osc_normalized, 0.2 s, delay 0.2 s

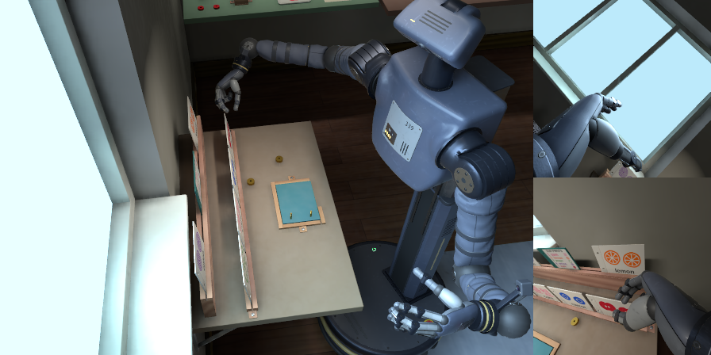R 395 -571 173, 14 71 -69, 95 -30 -11, 17, tips 15 31 124, 24 62 125, 6 63 125, -10 40 66, -22 39 59. L 392 380 443, 48 -87 13, -83 -50 -26, 96, tips 15 12 123, 21 -106 124, 4 -106 125, -13 -107 122, -28 -104 102. Camera 826 687 1313, -27 -60 -75, -90 43 -2

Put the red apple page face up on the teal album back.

[0.029, -0.086, -0.033, 0.000, 0.000, 0.000, 0.65, 0.000, 0.000, 0.000, 0.000, 0.000, 0.000, 0.000, 0.000, 0.000, 0.000, 0.000, 0.000, 0.000, 0.000, 0.000, 0.000, 0.000, 0.000, 0.000, 0.000, 0.000, -1.00, 0.000, 0.000, 0.000, 0.000, 0.000, 0.000, 0.000, 0.000, 0.000, 0.000, 0.000, 0.000, 0.000, 0.000, 0.000]
